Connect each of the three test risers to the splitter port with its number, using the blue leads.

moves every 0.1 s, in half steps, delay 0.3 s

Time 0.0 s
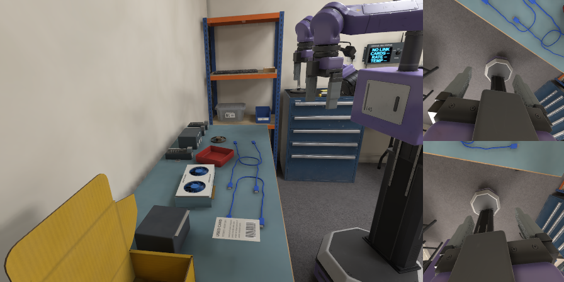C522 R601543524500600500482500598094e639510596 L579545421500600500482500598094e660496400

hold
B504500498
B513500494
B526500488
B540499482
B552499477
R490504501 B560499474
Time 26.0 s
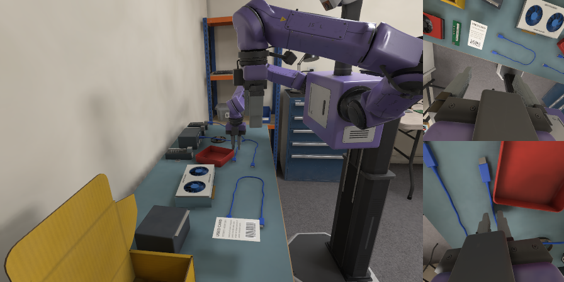C522 R524623521500600500402500521019e564534587 L524545390500600500502500600094e601515365

hold
hold
R502500500500500500481
hold
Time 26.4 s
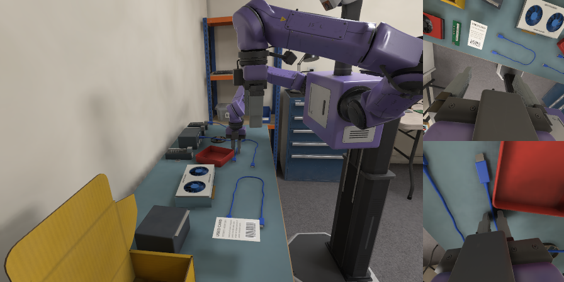C522 R524627521500600500402500522019e563538587 L524545390500600500502500600094e601515365

hold
R500500500
R500498500
R502494500
R506488500500498500500
R518488495500492500500
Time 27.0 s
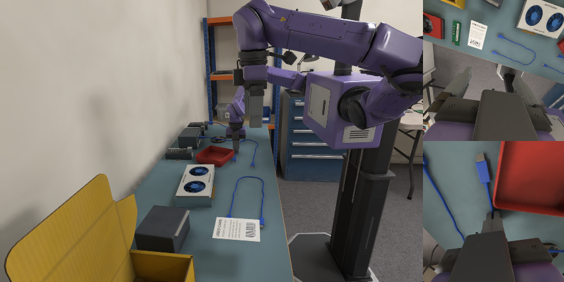C522 R525627521500600500402500522004e563537587 L524545390500600500502500600094e601515365

R529488492500488500500
R537496489500486500500
R537504489500486500500
R527512492
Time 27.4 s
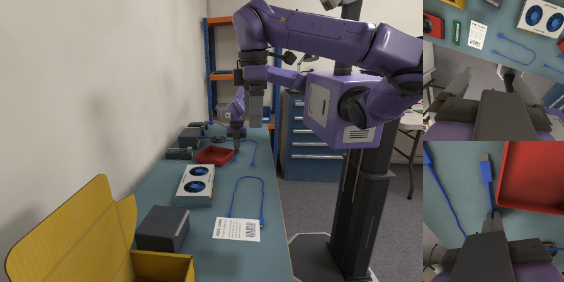C522 R526626520500600500402500519004e563537588 L524545390500600500502500600094e601515365

R514512495500494500500
R504508498
R502504498500498500516
hold
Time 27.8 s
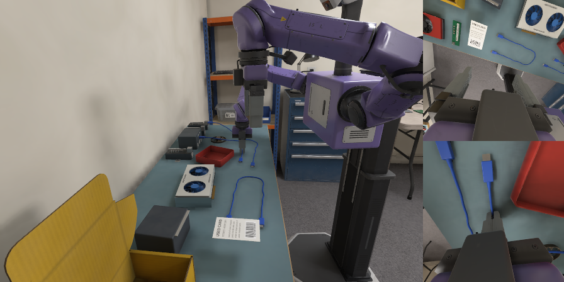C522 R532626519500600500401500512004e564536588 L525545390500600500502500600094e601515365

hold
hold
R500498502
R500488500e502500502
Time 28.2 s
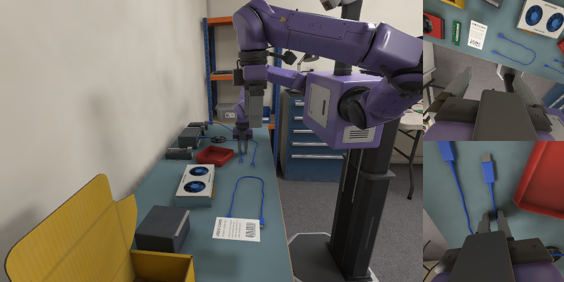C522 R532627518500600500401500511020e563536588 L524545390500600500502500600094e601515365

R500474498500500500503e504494502
R497456486e502486494
R494444470500502500509
R490446445
R486456425500504500507
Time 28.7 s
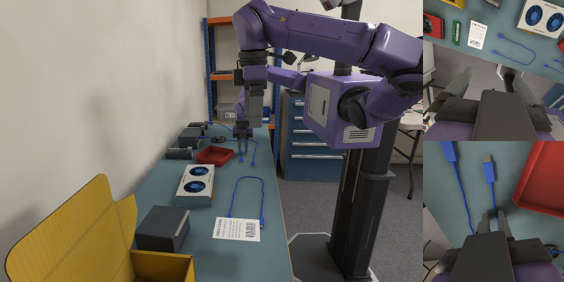C522 R532624518500600500401500511023e564536588 L524545390500600500502500600094e601515365

R483472413e466484424
R483480411500504500503e468492426
R488490429
R492492450
